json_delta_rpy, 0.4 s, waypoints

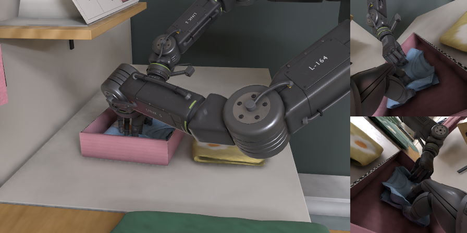R 581 10 25, 6 11 -99, 17 98 12, 8, tips 13 30 103, 18 50 106, 4 51 105, -12 50 103, -25 52 93. L 580 129 25, 9 -8 -99, -18 98 -10, 7, tips 13 -31 104, 18 -49 106, 4 -52 105, -12 -50 103, -25 -55 93. Base. Camera 264 964 429, 24 -90 -37, -97 -25 -1

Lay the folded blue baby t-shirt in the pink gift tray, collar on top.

{"right": {"position": {"x": 0.5, "y": -3.8, "z": 0.0}, "rotation": {"roll": -3.8, "pitch": 0.2, "yaw": 0.0}, "grip": 0.34, "thumb": {"thumb_x": 0.0, "thumb_y": -11.1, "thumb_z": 1.1}, "index": {"index_x": -0.5, "index_y": 10.0, "index_z": -1.3}, "middle": {"middle_x": 0.1, "middle_y": 8.7, "middle_z": 0.1}, "ring": {"ring_x": 1.3, "ring_y": 8.1, "ring_z": -0.6}, "little": {"little_x": 1.6, "little_y": 8.5, "little_z": -1.4}}, "left": {"position": {"x": 0.7, "y": 3.7, "z": -0.6}, "rotation": {"roll": 3.8, "pitch": -0.4, "yaw": 0.2}, "grip": 0.37, "thumb": {"thumb_x": 0.0, "thumb_y": 11.8, "thumb_z": 1.0}, "index": {"index_x": 0.0, "index_y": -14.5, "index_z": -1.5}, "middle": {"middle_x": -1.3, "middle_y": -7.5, "middle_z": 0.1}, "ring": {"ring_x": 1.1, "ring_y": -9.3, "ring_z": -1.0}, "little": {"little_x": 2.4, "little_y": -6.4, "little_z": -1.2}}, "base": {"forward": 0.0, "left": 0.1, "turn_left": 0.0}}
